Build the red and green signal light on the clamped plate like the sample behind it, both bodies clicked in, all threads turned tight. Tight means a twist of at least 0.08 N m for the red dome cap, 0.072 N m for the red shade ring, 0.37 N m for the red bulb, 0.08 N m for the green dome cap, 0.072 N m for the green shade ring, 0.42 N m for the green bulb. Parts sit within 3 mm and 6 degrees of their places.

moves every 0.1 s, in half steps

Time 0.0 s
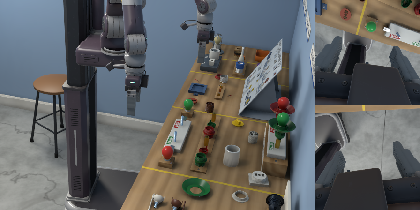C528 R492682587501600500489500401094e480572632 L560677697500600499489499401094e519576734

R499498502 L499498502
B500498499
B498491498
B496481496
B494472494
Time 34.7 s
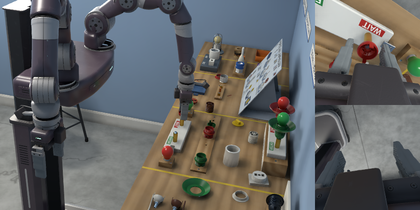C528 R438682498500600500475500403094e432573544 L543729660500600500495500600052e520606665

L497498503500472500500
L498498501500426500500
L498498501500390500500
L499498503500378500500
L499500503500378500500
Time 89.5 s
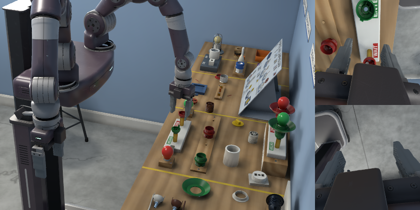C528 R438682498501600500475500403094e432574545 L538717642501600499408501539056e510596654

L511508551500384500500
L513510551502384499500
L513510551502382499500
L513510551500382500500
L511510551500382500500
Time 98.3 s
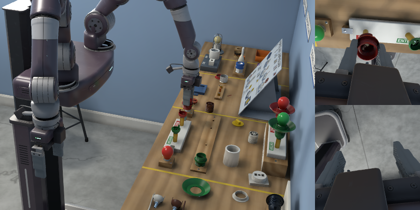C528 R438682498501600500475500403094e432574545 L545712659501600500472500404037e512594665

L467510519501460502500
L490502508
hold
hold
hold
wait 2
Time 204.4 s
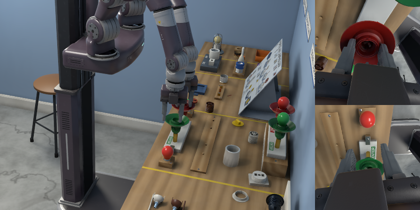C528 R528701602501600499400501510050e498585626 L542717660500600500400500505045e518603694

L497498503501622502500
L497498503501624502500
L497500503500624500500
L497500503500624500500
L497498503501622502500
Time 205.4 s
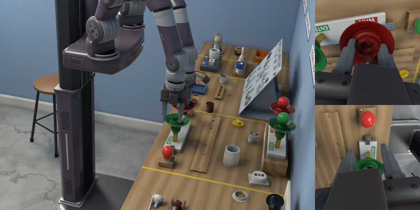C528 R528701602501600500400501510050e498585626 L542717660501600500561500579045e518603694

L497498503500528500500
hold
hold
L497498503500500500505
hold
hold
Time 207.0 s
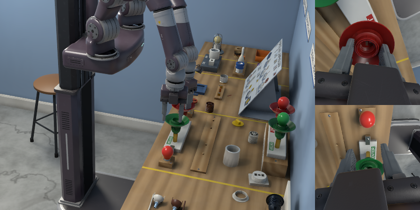C528 R528701602501600500400501510050e498585625 L542717660500600500432500573050e519604694

L498498501500378500500
L496498501499378498500
L497498503499378498500
L499500503500378500500
L499500503500378500500
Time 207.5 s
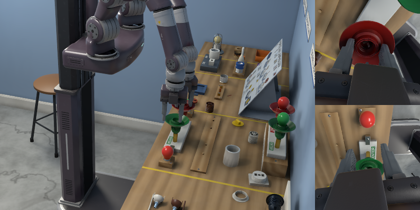C528 R528701602501600500400501510050e498585625 L542717660500600500404500471050e519604694

L499498503500376500500
L499498503500376500500
L499498503500378500500
L499498503500378500500
L498498501499378498500
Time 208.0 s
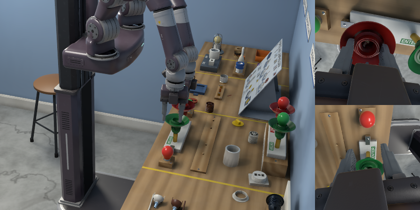C528 R528701602501600500400501510050e498585625 L542717660500600500484500401050e519604694

L498498501499378498500
L499498503500378500500
L499498503500376500500
L499498503499376498500
L499498503499378498500
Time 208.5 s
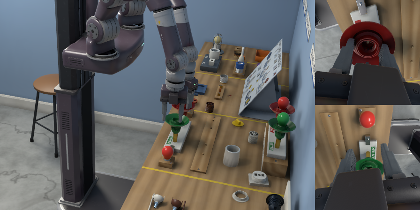C528 R528701602501600500400501510050e498585625 L542717660500600500575500434050e518603694

L499498503500378500500
L499498503500378500500
L499498503499386498500
L499498503499426498500
L499498503500472500500
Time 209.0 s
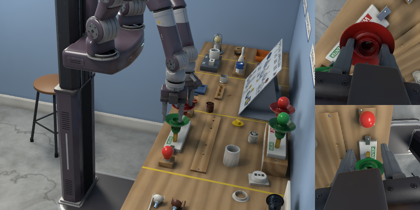C528 R528701602501600500400501510050e498585625 L542717660501600499594500533050e518603694

hold
hold
L499500503500500500493
hold
hold
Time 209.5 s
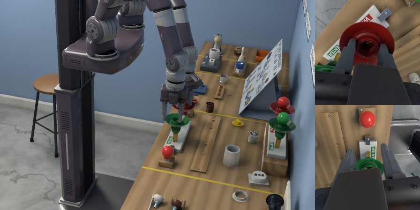C528 R528701602501600500400501510050e498585625 L542717660500600500592500538045e519604694

hold
L498498501500526500500
L498498501500570500500
L498498501498602501500
L496498501498614501500
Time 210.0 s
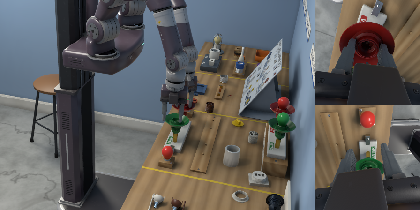C528 R528701602501600499400501510050e498585625 L542717660500600499599500486045e518604694

L496498501498614501497
L496498501500614500500
L497498503501614502500
L497498503499614503500
L497498503498614501500
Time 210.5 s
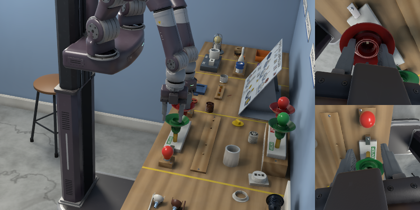C528 R528701602501600500400501510050e498585625 L542717660500600499537499407045e519604694

L497498503498614501500
L497500503500614500500
L497500503500614500500
L497500503500614500500
L497500503498614501500
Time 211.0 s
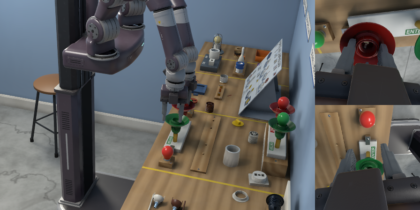C528 R528701602501600500400501510050e498585625 L542717660500600500448500415045e519604694

L497500503501614502500
L496500501501614502500
L496500501500614500500
L496500501498614501500
L496500501499616503500
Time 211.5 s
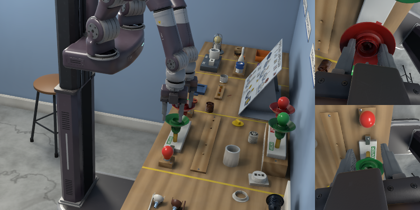C528 R528701602501600499400501510050e498585625 L543717660500600500400500502045e519604694

L497500503501614502500
L497500503500614500500
L496500501500614500500
L496500501501614502500
L497500503501614502500
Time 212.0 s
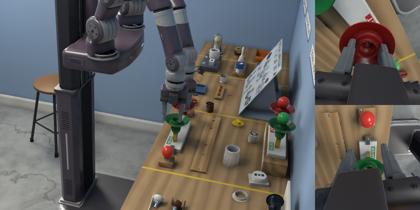C528 R528701602501600500400501510050e498585625 L542717660501600500461500592045e518604694

L497498503501606502500
L497498503501592502500
L497498503501582502500
L500498504498578501500
L499498503498560501500
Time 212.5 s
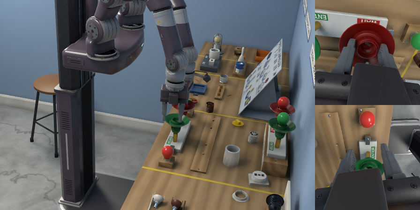C528 R528701602501600500400501510050e498585626 L542717660500600500532500595046e519604694

L501498502500530500500
hold
hold
L499498503499502498505
hold
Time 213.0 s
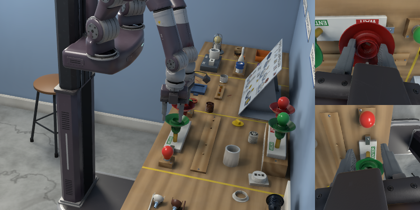C528 R528701602501600500400501510050e498585625 L542717660501600500544500590050e519604694

hold
L499500503500500500500
hold
hold
hold
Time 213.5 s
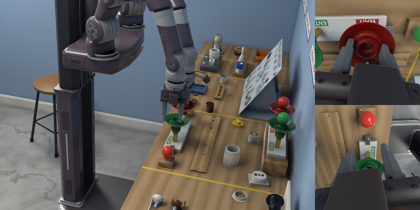C528 R528701602501600500400501510050e498585625 L542718660501600500544500590050e519604694

R496518495500460500514 L499482503
R493536488500420500500 L501466508500494500500
R491546482500402500500 L509450535500470500500
R491546482500402500500 L518446570500442500500
R492544484500400500500 L524454596500424500500
